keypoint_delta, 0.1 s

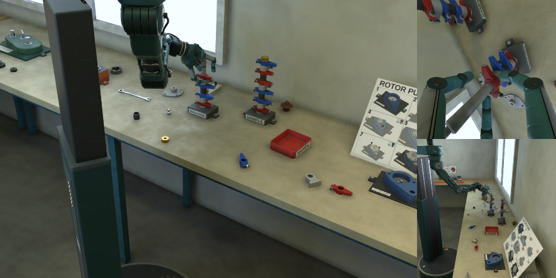R 3 849 1855, 44 81 39, -89 44 9, 56, tips 0 -37 152, 32 18 153, -31 18 152. Base. Camera 1037, 1 53 85, 100 -2 0

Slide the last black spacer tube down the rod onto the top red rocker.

R497497497504497499496501499t500499500i500500500m498501500 B500500500
